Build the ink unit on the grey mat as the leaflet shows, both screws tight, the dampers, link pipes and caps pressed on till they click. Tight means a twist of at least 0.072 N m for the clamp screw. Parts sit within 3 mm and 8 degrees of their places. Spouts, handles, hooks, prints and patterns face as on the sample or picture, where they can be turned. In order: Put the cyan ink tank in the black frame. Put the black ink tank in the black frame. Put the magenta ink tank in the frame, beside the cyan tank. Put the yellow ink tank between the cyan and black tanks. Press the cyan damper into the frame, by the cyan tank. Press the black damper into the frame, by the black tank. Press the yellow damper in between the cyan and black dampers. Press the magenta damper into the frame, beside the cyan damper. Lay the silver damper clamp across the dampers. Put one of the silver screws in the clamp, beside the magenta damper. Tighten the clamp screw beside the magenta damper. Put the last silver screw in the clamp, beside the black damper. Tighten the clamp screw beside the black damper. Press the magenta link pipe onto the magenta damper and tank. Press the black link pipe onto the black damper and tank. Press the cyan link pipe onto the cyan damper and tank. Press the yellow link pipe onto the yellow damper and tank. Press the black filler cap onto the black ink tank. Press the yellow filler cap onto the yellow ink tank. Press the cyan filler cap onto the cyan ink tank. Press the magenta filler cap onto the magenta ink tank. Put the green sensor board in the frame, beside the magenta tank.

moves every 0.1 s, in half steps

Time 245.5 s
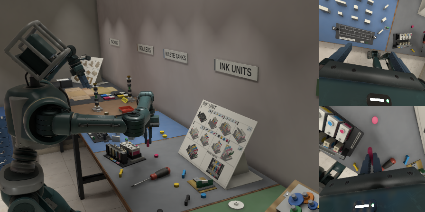C516 R480651628499599489599499489009e473604559 L395600720536593498538484409110e321600729

R418520538500580502500e497498528
R420520538500578500500
R422520536500576500500
R428518533500570500500
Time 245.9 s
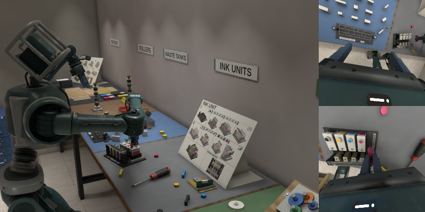C516 R463655636494599492578499438009e472605565 L395600720536593498538484409110e321600729

R443514526500556500500
R460510520500540500500
R479504510500522500500
R494502503
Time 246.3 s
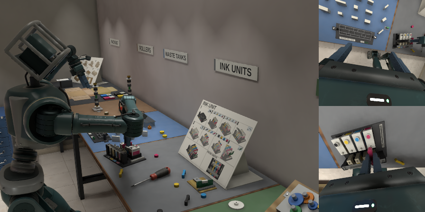C516 R456657639493599493561499420009e471608569 L395600720536593498538484409110e321600729

hold
hold
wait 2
R502502496
R505504494
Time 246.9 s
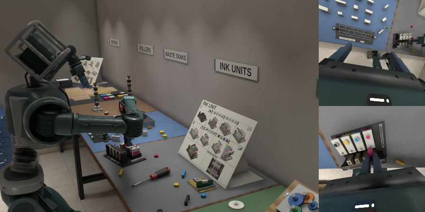C516 R456657639493599493561499421009e471608568 L395600720536593498538484409110e321600729

R504508496502500500500
R502512498
R500512500
R500512500
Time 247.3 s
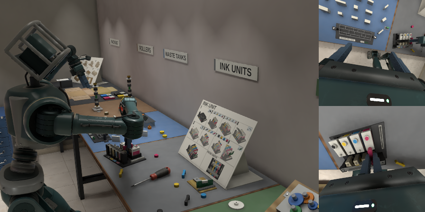C516 R457660639492600494561500421009e471609567 L395600720536593498538484409110e321600729

hold
R500504500
hold
hold
R498512500
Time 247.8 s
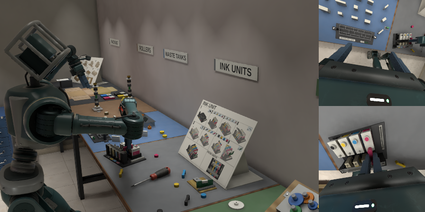C516 R457661639492600494561500421009e471609567 L395600720536593498538484409110e321600729

R498522498
R498530498
R498536496
R498538496498500502500
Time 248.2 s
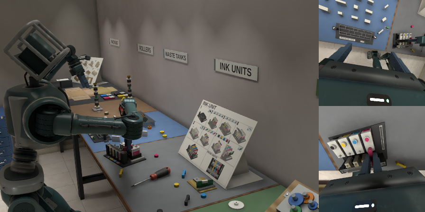C516 R457661639493600495561500421009e470610567 L395599719537593499538484409110e321600729

hold
hold
R498542496
R498546496
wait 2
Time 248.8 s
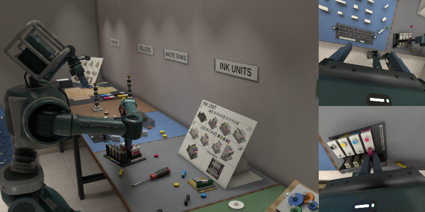C516 R457661639493600495561500421009e470610567 L395599719537593499538484409110e321600729

R499548494
R499550494
hold
hold
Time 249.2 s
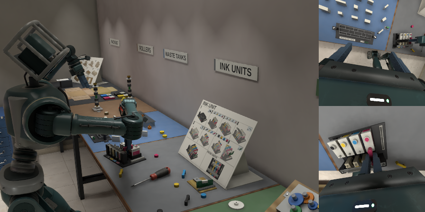C516 R457661639493600495561500421009e470610567 L395599719537593499538484409110e321600729

R498526496
R500504498
R500500498
R498500498
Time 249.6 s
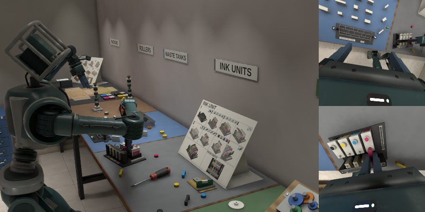C516 R457661639493600494561500421009e471610567 L395600720536593498538484409110e321600729

hold
hold
R500500500500500500510
R500500500500500500508
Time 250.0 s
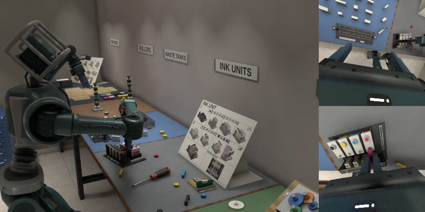C516 R457661639493600494561500421009e471610567 L395599720536593498538484409110e321600729

hold
hold
R500498500
R500482498
